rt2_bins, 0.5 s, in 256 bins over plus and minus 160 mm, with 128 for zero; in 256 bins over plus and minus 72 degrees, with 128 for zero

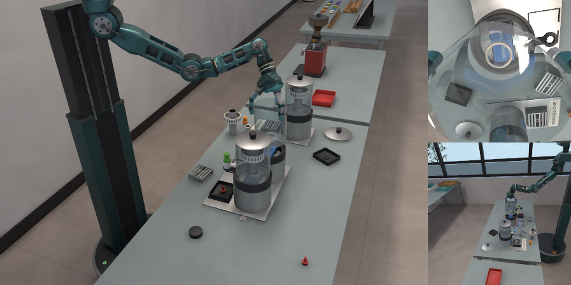R 567 324 323, 2 3 -100, -90 44 -1, 123, tips 0 -71 153, 61 35 153, -59 34 153. Base. Camera 1209 -819 1008, -54 65 -54, 79 61 -5

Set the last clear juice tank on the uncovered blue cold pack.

0 126 128 111 126 130 139 67 128 128 128 129 128 128 128 128 128 128 128 128
